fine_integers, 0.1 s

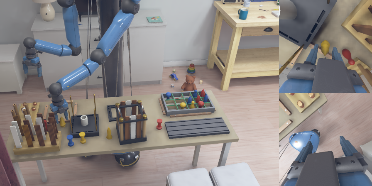R 312 -410 161, 8 -7 -99, 0 -100 7, 94. L 574 -69 56, 0 0 -100, 76 -64 0, 48. Base. Camera 1713 734 1226, -78 -21 -59, -28 96 1
31164,-41021,16141,30721,6,1258,9400,57428,-6898,5552,-28456,-13240,-22,4830,0,0,0

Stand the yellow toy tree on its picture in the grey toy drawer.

31159,-41020,16145,30721,6,1259,9400,57418,-6893,5575,-28456,-13239,-31,830,-2,5,-1
